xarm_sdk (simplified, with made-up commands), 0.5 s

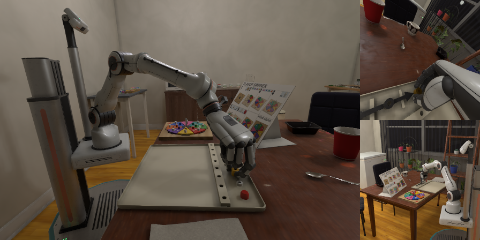R 521 -615 26, -1 0 -100, 37 -93 -1, 15, tips 22 47 176, 34 83 178, 9 84 178, -14 57 91, -30 56 82. Base. Camera 214 -1045 336, 27 93 -26, 96 -29 -4
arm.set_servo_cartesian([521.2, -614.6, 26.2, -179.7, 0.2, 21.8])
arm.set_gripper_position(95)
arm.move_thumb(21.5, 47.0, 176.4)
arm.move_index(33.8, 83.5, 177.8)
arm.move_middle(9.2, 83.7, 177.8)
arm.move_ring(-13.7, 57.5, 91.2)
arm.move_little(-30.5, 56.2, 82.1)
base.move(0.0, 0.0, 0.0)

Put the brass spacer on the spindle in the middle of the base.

arm.set_servo_cartesian([521.7, -608.2, 50.3, -179.7, 0.2, 21.8])
arm.set_gripper_position(2)
arm.move_thumb(22.3, 57.1, 174.6)
arm.move_index(32.6, 78.9, 176.1)
arm.move_middle(9.0, 78.9, 176.1)
arm.move_ring(-14.6, 58.5, 83.4)
arm.move_little(-30.0, 58.1, 75.6)
